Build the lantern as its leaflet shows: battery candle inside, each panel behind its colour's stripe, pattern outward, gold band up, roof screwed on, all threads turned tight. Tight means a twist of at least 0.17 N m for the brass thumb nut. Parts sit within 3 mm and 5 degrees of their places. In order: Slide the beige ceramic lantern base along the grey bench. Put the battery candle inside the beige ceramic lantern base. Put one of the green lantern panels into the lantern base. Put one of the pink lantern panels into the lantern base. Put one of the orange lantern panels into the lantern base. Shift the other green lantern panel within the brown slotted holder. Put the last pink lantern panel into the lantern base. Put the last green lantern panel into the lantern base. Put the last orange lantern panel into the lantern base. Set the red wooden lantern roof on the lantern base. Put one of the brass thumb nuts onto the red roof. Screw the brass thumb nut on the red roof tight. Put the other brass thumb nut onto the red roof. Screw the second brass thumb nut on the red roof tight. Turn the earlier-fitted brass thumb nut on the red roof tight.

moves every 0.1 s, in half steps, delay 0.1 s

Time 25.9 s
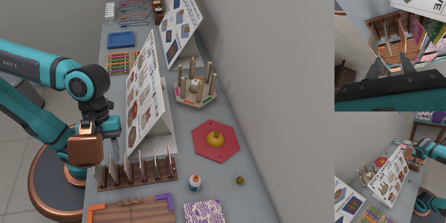C552 R455636314507586449599500513050

R500520500498500500474
R500540500
R500554500500498500500
R500550500
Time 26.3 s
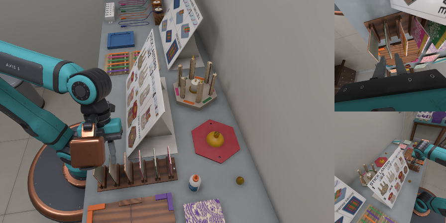C552 R455641314507585449599500513024

R500534502
hold
hold
hold
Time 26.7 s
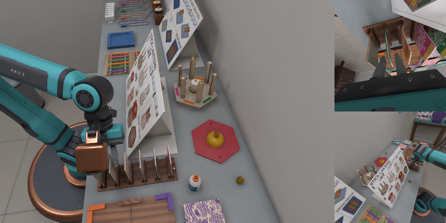C552 R455647314507586449599500514024

R500498500500500500476
hold
hold
hold
